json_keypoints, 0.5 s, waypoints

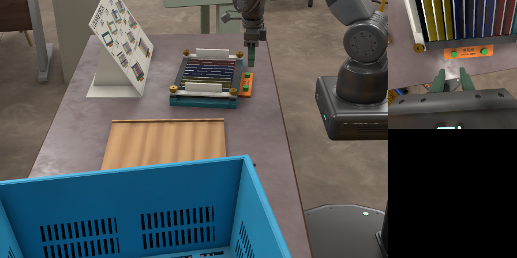R 367 -229 125, 0 0 -100, -12 -99 0, 32. Base. Camera 516 1531 951, 2 -85 -53, -100 -1 -2
{"arm": {"points": [366.7, -228.6, 245.3, 369.9, -202.9, 125.3, 363.5, -254.3, 125.3]}, "base": [0.0, 0.0, 0.000]}

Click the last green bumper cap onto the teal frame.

{"arm": {"points": [324.6, -203.1, 294.4, 328.2, -177.1, 174.5, 321.4, -228.4, 174.3]}, "base": [-0.5, 0.0, 0.000]}
